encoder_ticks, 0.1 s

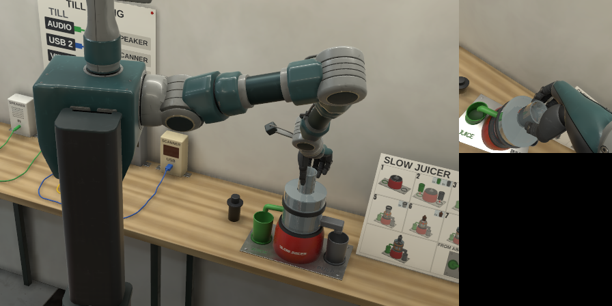R joints 29 116 -77 123 13 -21 100, 313 -484 1017, 3 -1 -100, 93 -36 3, 38, tips 15 21 124, 21 73 126, 4 75 126, -12 65 121, -28 68 109. Torso joints 839. Base. Camera -1188 -295 1989, 85 1 -52, 5 -100 6
2374,3367,1167,3450,2190,1810,3182,38,15,21,124,21,73,126,4,75,126,-12,65,121,-28,68,109,839,0,0,2048

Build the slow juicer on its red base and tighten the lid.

2387,3325,1198,3493,2304,1578,3276,23,19,61,109,20,49,118,4,60,121,-12,63,121,-28,68,109,839,0,0,2048
